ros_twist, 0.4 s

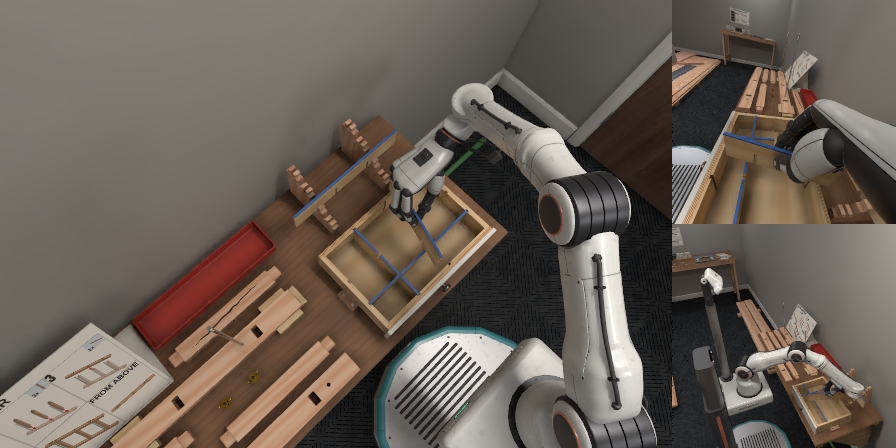R 551 -157 165, -34 26 -90, 34 93 14, 0, tips 21 55 176, 33 76 177, 8 77 177, -14 61 79, -31 59 72. Base. Camera 403 268 1257, 23 -23 -94, -69 -73 1

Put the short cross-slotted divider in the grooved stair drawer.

twist: {linear: {x: -0.047, y: -0.008, z: -0.014}, angular: {x: -0.01, y: -0.03, z: 0.51}}
gripper: {position: 0.000}
thumb: {thumb_x: -0.003, thumb_y: -0.001, thumb_z: 0.002}
index: {index_x: 0.001, index_y: 0.001, index_z: 0.003}
middle: {middle_x: 0.000, middle_y: 0.000, middle_z: 0.000}
ring: {ring_x: 0.000, ring_y: 0.000, ring_z: 0.000}
little: {little_x: 0.000, little_y: 0.000, little_z: 0.000}
cmd_vel: {linear: {x: 0.000, y: 0.000}, angular: {z: 0.000}}
